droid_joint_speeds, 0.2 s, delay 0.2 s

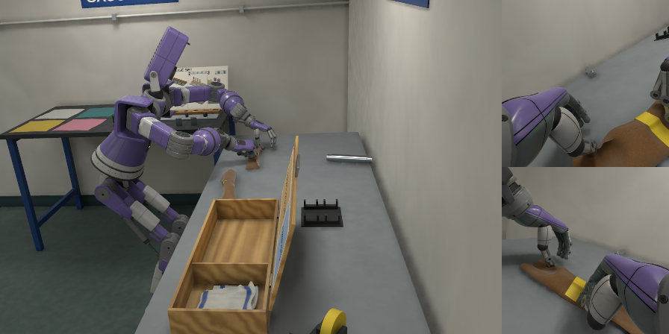R joints 110 46 -99 121 -162 48 -80, 531 -19 872, 20 42 -88, 95 15 29, 0, tips 21 44 80, 19 40 121, 6 44 74, -10 40 66. L joints 116 48 -98 110 37 -47 77, 598 96 888, 20 -21 -96, -96 16 -24, 30, tips 15 -24 124, 21 -69 125, 4 -69 125, -12 -70 122. Torso joints 361. Base. Camera 795 -2041 1628, -12 92 -37, 99 11 -6

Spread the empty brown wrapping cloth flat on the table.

[0.00, 0.00, 0.00, 0.00, 0.00, 0.00, 0.00, 1.00, 0.000, 0.000, 0.000, 0.000, 0.000, 0.000, 0.000, 0.000, 0.000, 0.000, 0.000, 0.000, 0.00, 0.10, 0.00, 0.01, 0.04, 0.07, -0.08, 0.69, 0.000, 0.000, 0.000, 0.000, 0.000, 0.000, 0.000, 0.000, 0.000, 0.000, 0.000, 0.000, 0.000, 0.000, 0.000, 0.00]
